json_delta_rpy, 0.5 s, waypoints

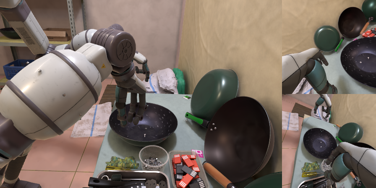R 640 -55 232, -6 -22 -97, 53 82 -22, 21, tips 22 37 154, 30 78 155, 6 78 155. L 630 372 205, 1 1 -100, -100 -2 -1, 57, tips 21 -5 153, 21 -110 155, 9 -54 92. Camera 706 -559 575, -5 89 -44, 100 7 3

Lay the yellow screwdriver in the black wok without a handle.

{"right": {"position": {"x": -52.6, "y": 16.7, "z": -56.2}, "rotation": {"roll": -1.9, "pitch": 3.6, "yaw": 16.9}, "grip": 0.16, "thumb": {"thumb_x": 0.0, "thumb_y": 0.6, "thumb_z": 0.1}, "index": {"index_x": 0.0, "index_y": -0.8, "index_z": -0.2}, "middle": {"middle_x": 0.0, "middle_y": -1.7, "middle_z": -0.5}}, "left": {"position": {"x": -18.8, "y": 69.9, "z": 14.4}, "rotation": {"roll": 0.1, "pitch": 0.5, "yaw": -0.4}, "grip": 0.47, "thumb": {"thumb_x": -0.2, "thumb_y": -0.1, "thumb_z": 0.0}, "index": {"index_x": 0.0, "index_y": -0.2, "index_z": 0.0}, "middle": {"middle_x": 0.0, "middle_y": 0.0, "middle_z": 0.1}}}
